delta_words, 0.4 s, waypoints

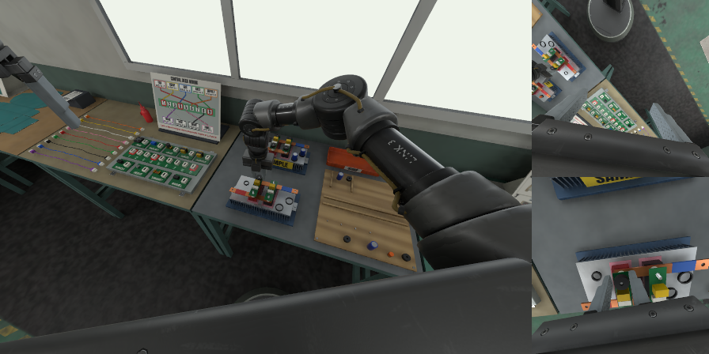R -27 591 465, 0 100 0, 98 0 -22, 30. L -366 172 227, 0 100 0, -94 0 -35, 110. Base. Camera 1533, 0 79 61, 100 0 0

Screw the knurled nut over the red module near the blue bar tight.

R left 3 ccw 31 close 13 L up 1 tipaway 0 B500500500
